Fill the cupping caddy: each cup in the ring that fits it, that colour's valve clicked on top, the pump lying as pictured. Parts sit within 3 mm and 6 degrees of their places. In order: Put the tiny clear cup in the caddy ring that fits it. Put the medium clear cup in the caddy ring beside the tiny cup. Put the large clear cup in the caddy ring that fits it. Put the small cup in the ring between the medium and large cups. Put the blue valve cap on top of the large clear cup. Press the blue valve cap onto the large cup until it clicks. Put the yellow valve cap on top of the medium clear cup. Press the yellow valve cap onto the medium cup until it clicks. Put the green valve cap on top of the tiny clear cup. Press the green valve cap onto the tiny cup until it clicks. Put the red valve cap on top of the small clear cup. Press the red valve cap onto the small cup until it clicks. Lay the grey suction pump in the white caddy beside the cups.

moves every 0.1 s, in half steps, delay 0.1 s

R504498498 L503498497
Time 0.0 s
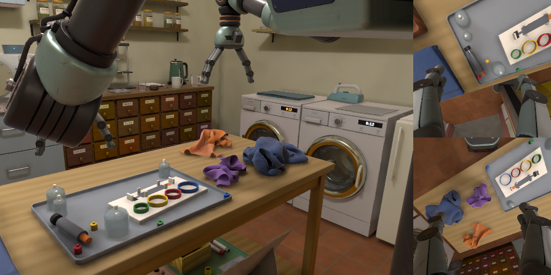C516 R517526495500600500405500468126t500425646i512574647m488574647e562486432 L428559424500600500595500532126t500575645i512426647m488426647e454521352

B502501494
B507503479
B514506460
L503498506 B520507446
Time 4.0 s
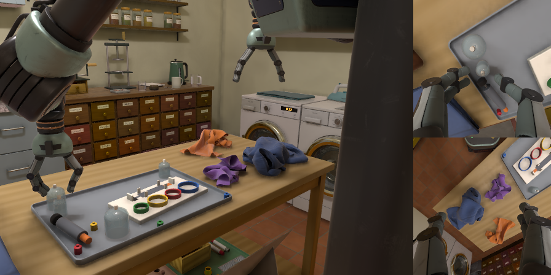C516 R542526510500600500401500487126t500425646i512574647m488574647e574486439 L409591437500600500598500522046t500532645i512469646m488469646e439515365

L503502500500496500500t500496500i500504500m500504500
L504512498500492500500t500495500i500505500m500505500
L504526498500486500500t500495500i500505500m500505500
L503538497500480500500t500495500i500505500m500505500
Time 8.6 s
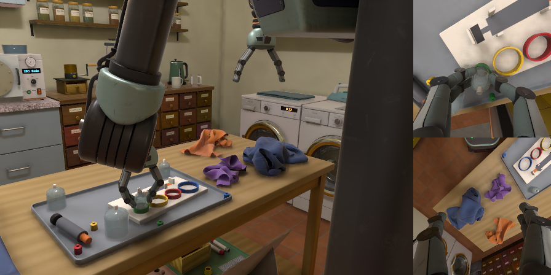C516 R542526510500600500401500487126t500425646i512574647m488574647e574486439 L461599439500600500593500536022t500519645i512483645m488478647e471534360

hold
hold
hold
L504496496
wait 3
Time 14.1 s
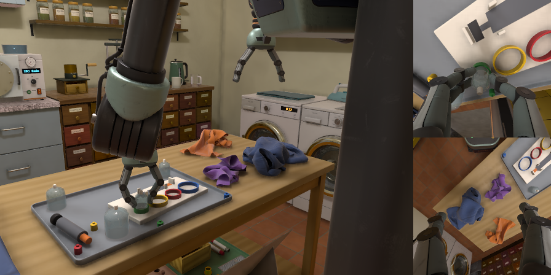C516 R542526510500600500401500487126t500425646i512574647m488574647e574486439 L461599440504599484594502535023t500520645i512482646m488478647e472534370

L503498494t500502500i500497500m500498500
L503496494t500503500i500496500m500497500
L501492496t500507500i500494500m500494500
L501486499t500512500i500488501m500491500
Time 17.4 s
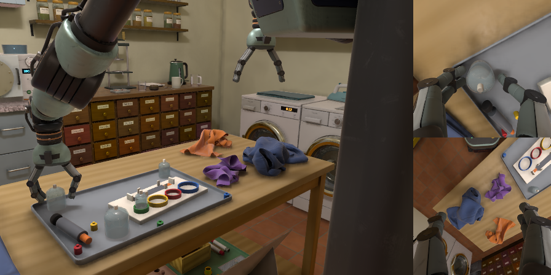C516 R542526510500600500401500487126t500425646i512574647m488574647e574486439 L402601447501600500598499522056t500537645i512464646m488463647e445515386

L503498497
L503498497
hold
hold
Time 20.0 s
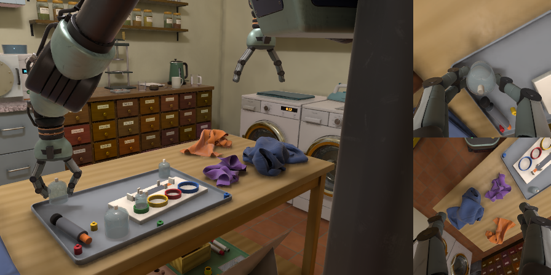C516 R542526510500600500401500487126t500425646i512574647m488574647e574486439 L406594448500600500598500521040t500529645i512471646m488472646e444516380

L589444500500508500500
L605458503500510500500
L611472503500510500500
L612484505500510500500
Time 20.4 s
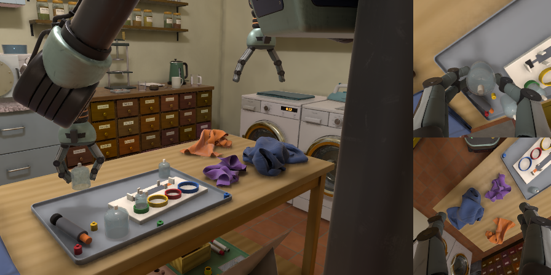C516 R542526510500600500401500487126t500425646i512574647m488574647e574486439 L425586448500600500599500515040t500529645i512471646m488472646e447521371

L613490503500510500500
L611494503499510499500
L613496503499510499500
L611498503500510500500
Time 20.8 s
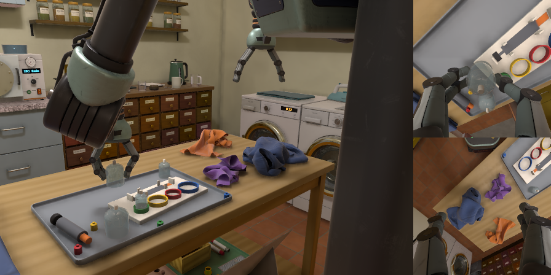C516 R542526510500600500401500487126t500425646i512574647m488574647e574486439 L445585449500600500600500509040t500529645i512471646m488472646e456527370

L608498503500510500500
L601508502501508499500
L578524503500506500500
L551538500
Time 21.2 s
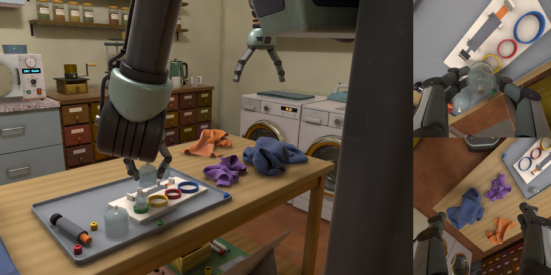C516 R543526510500600500401500487126t500425646i512574647m488574647e574486439 L467587449500600500600500502040t500529645i512471646m488472646e477535370

L523542499
L504532498
L500518497
hold
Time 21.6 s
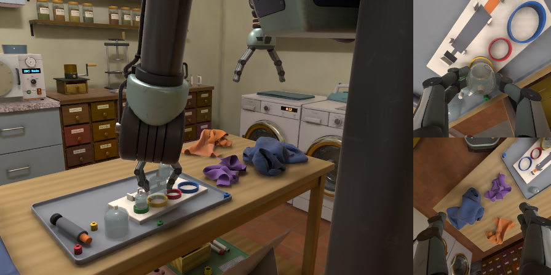C516 R542526510500600500401500487126t500425646i512574647m488574647e574486439 L470594450500600500600500502040t500529645i512471646m488472646e481536371

L501500499
L501498499
hold
hold
L501498499
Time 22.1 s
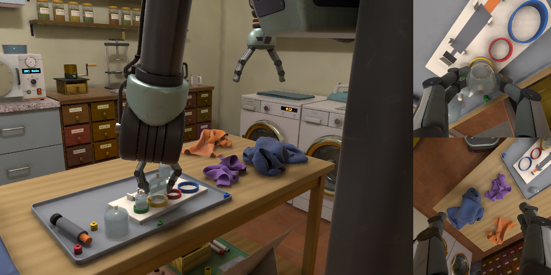C516 R543526510500600500401500487126t500425646i512574647m488574647e574486439 L470594450500600500600500502040t500529645i512471646m488472646e481536370

L501502499
L501506499
L501508499
L503508497
L503510497
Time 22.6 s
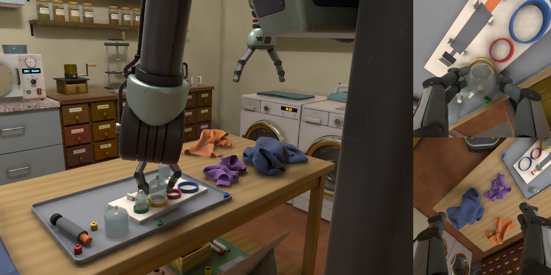C516 R543526510500600500401500487126t500425646i512574647m488574647e574486439 L470596450500600500600500502040t500529645i512471646m488472646e482536371

L503510497
L501510499
L501506499
hold
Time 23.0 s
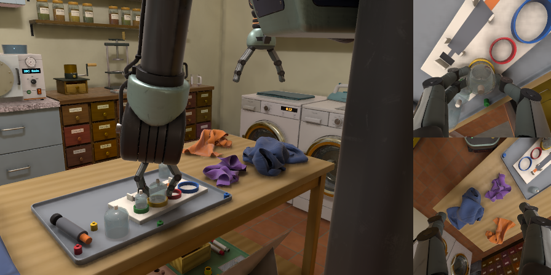C516 R542526510500600500401500487126t500425646i512574647m488574647e574486439 L470598449500600500600500502040t500528645i512471646m488472646e482536371

hold
hold
hold
L501500499
hold
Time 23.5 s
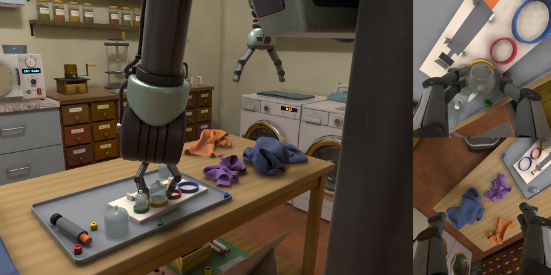C516 R542526510500600500401500487126t500425646i512574647m488574647e574486439 L470598449500600500600500502040t500528645i512471646m488471646e482536371

hold
Lt500487496i500511497m500511498
Lt500495499i500504499m500504499
L501498499t500501500i500499500m500499500
Lt500502500i500498500m500498500
L501496499t500503500i500497500m500497500
L501494499t500504500i500496500m500496500
L501488499t500512500i500488500m500488500
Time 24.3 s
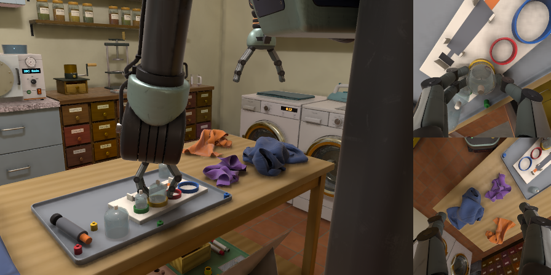C516 R543526510500600500401500487126t500425646i512574647m488574647e574486439 L470598450500600500600500502046t500532645i512468646m488469647e482536371

L500478497t500513500i500488500m500487500
L497468492m500490500
L487456475
L477446454t500502500i500498500
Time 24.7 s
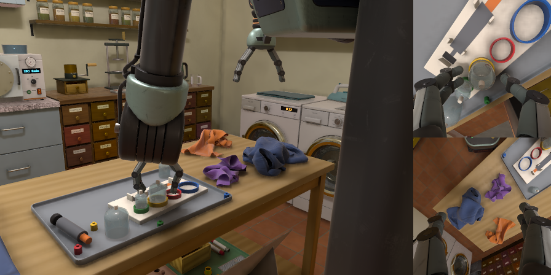C516 R543526510500600500401500487126t500425646i512574647m488574647e574486439 L469594449500600500600500502070t500544645i512457647m488457647e480536369

L464452432
L455464419
L452478410
L452488413
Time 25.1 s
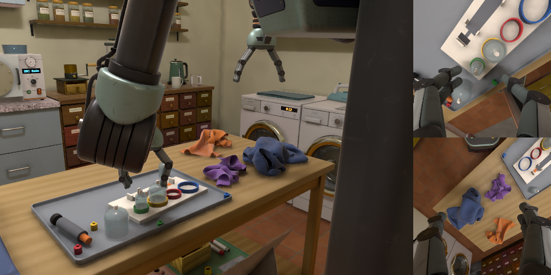C516 R543526510500600500401500487126t500425646i512574647m488574647e574486439 L463586437499600500600501502072t500545645i512456647m488456647e469533358

L458498421
L464502435
L477510454
L487516472
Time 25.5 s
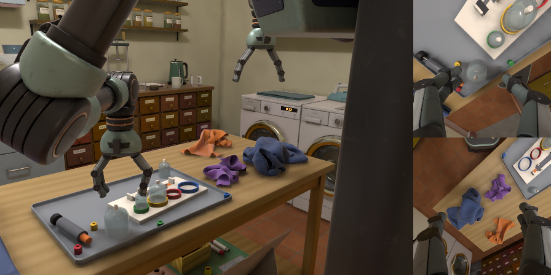C516 R542526510500600500401500487126t500425646i512574647m488574647e574486439 L453585421499600500600501502072t500545645i512456647m488456647e450522342

L496514486501500499500
L500508494
hold
hold
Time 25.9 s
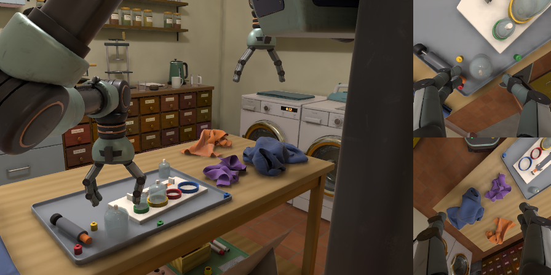C516 R543526510500600500401500487126t500425646i512574647m488574647e574486439 L451588418500600500600500501072t500545645i512456647m488456647e448519339

hold
L501500499t500496500i500504500m500504500
L501510499t500495500i500505500m500505500
L503524500t500495500i500505500m500505500
L503542500t500495500i500505500m500505500
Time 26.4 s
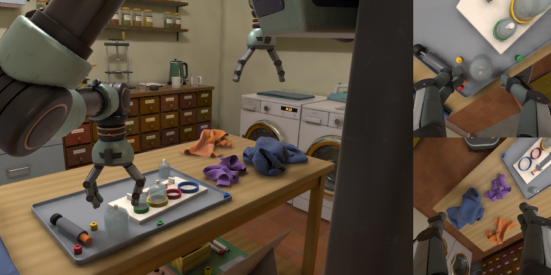C516 R542526510500600500401500487126t500425646i512574647m488574647e574486439 L451590418500600500600500502065t500542645i512459647m488459647e448519339

L503554500t500495500i500505500m500505500
L501550499t500495500i500505500m500505500
L501538499t500495500i500505500m500505500
L501520499t500495500i500505500m500505500
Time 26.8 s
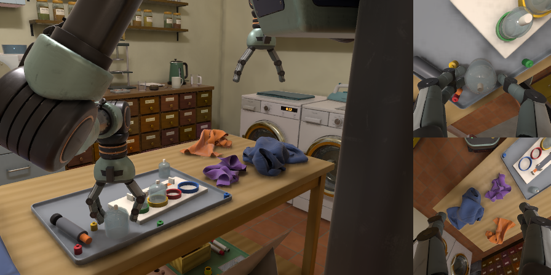C516 R543526510500600500401500487126t500425646i512574647m488574647e574486439 L451601418500600500600500501053t500535645i512465647m488465647e456525340

L501508499t500495500i500505500m500505500
Lt500500499i500501500m500499500
Lt500494499i500504499m500505499
Lt500487497i500509498m500510498
Lt500481495i500514497m500514497
hold
L503498497t500482495i500514497m500514497
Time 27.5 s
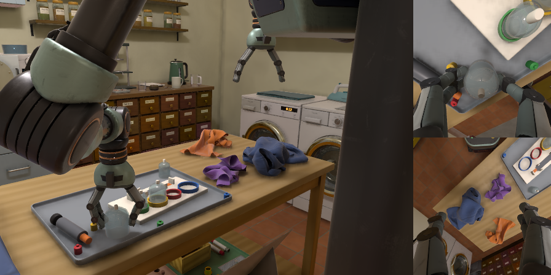C516 R542526510500600500401500487126t500425646i512574647m488574647e574486439 L451602418500600500600500501048t500532645i512468646m488467646e457526340

L503496497
L503482500
L504464504
L513440515
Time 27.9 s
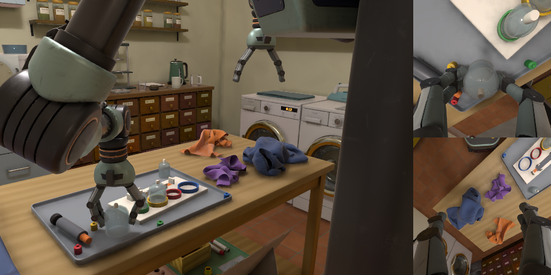C516 R542526510500600500401500487126t500425646i512574647m488574647e574486439 L451599418500600500600500502047t500532645i512468646m488467646e455525340

L524422530
L536420552
L550430570
L559450584
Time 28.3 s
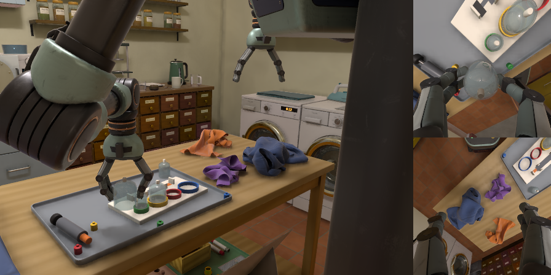C516 R542526510500600500401500487126t500425646i512574647m488574647e574486439 L458584428500600501600500501047t500532645i512468646m488467646e459528348

L565466589
L565478592
L565486592
L564494590
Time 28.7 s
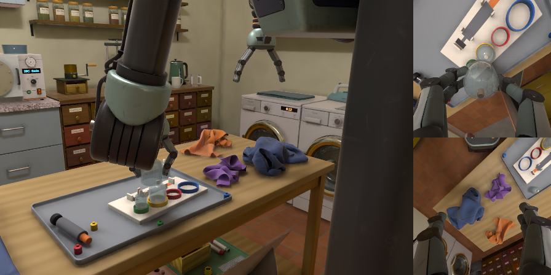C516 R543526510500600500401500487126t500425646i512574647m488574647e574486439 L471579447500600500600500501047t500532645i512468646m488467646e479535369

L568502592
L567514590
L562526586
L549542568
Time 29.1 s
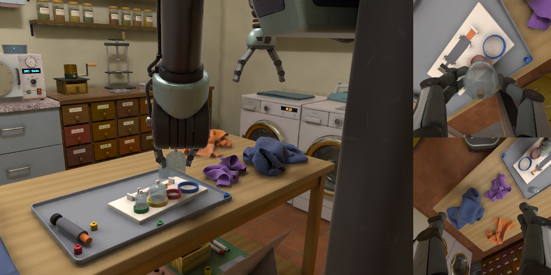C516 R543526510500600500401500487126t500425646i512574647m488574647e574486439 L483581464500600500600500501047t500532645i512468646m488467646e491534383

L536552552
L521552527500500500500
L508542510
L503526500
